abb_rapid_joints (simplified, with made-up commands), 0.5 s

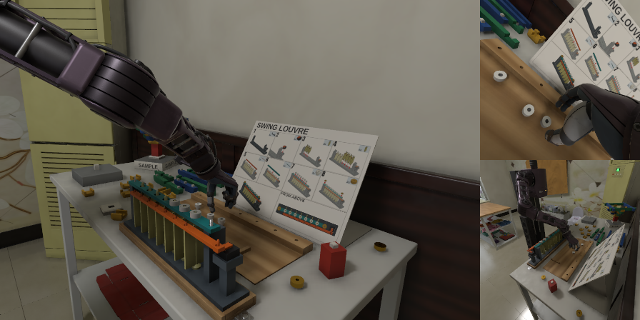R joints 55 42 -86 75 34 -39 59, 572 -219 839, -1 0 -100, 100 0 -1, 42, tips 12 12 104, 20 66 105, 5 67 106, -8 34 55, -18 32 50. Torso joints 770. Base. Camera 107 -790 1143, 66 71 -23, 74 -68 2
MoveAbsJ [55.0,42.0,-86.3,75.1,34.3,-39.5,59.2], v10, fine, tool0;
g_MoveTo 42.1;
Set_thumb [12.3,11.9,104.4];
Set_index [19.8,66.2,105.1];
Set_middle [5.3,66.9,105.7];
Set_ring [-8.1,34.2,55.2];
Set_little [-17.7,32.5,49.6];
Set_torso [769.7];
Set_base [0.0,0.0,0.0];

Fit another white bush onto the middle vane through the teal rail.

MoveAbsJ [54.5,41.6,-86.2,74.1,33.5,-38.8,59.5], v10, fine, tool0;
g_MoveTo 42.4;
Set_thumb [12.3,11.7,104.4];
Set_middle [5.4,66.7,105.7];
Set_ring [-8.1,34.3,54.5];
Set_little [-17.5,32.4,49.6];
Set_base [0.1,0.0,0.0];
